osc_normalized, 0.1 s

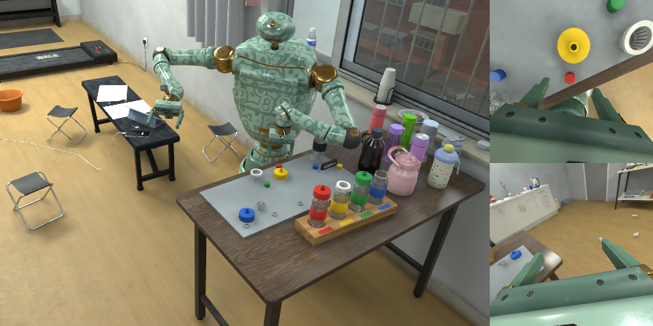R 558 -311 976, 92 25 -30, 26 -97 -1, 110. L 330 137 824, 1 0 -100, 27 -96 0, 81. Base. Camera 1961 555 1840, -79 -28 -54, -37 93 6

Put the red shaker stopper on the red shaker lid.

[0.000, 0.000, 0.000, 0.000, 0.000, 0.000, -1.00, 0.005, 0.000, -0.006, -0.003, 0.012, -0.001, 0.06, 0.000, 0.000, 0.000]
